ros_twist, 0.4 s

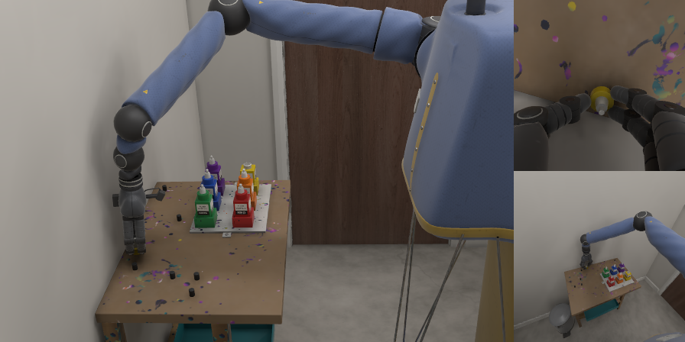R 894 0 40, 9 1 -100, -25 97 -1, 24, tips 0 -23 175, 15 24 177, -15 23 177. Base. Camera 412 1325 946, 9 -88 -46, -100 -7 -6

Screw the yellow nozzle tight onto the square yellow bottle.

twist: {linear: {x: -0.105, y: -0.123, z: 0.109}, angular: {x: -0.01, y: 0.01, z: 1.17}}
gripper: {position: 0.009}
thumb: {thumb_x: 0.000, thumb_y: 0.000, thumb_z: 0.000}
index: {index_x: 0.000, index_y: 0.000, index_z: 0.000}
middle: {middle_x: 0.000, middle_y: 0.000, middle_z: 0.000}
cmd_vel: {linear: {x: 0.000, y: 0.000}, angular: {z: 0.000}}
